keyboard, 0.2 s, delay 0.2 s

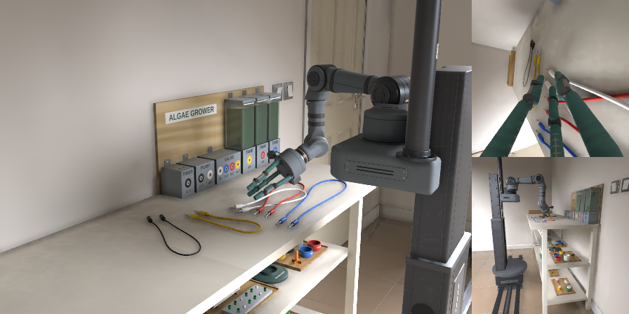R 55 508 1576, -77 44 -46, -26 44 86, 29. Base. Camera 1414, 0 24 97, 100 1 0

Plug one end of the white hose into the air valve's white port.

> a13 f10 s9
